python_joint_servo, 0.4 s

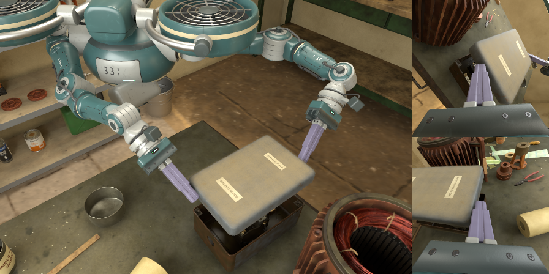R joints 73 -22 -60 45 -129 45 17, 464 249 195, 46 71 -53, 74 -64 -23, 0. L joints 86 99 -87 62 -37 71 -24, 328 504 203, 71 -39 -58, 11 -75 65, 0. Torso joints 615. Camera 885 320 766, -73 -7 -68, -10 100 0
right.servo_j([1.270, -0.380, -1.047, 0.792, -2.254, 0.778, 0.297])
right.gripper.move(0.000)
left.servo_j([1.504, 1.734, -1.524, 1.079, -0.641, 1.234, -0.412])
left.gripper.move(0.000)
torso.move(0.615)

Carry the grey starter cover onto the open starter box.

right.servo_j([1.274, -0.404, -1.041, 0.761, -2.238, 0.752, 0.280])
left.servo_j([1.506, 1.714, -1.524, 1.058, -0.628, 1.241, -0.420])
left.gripper.move(0.003)
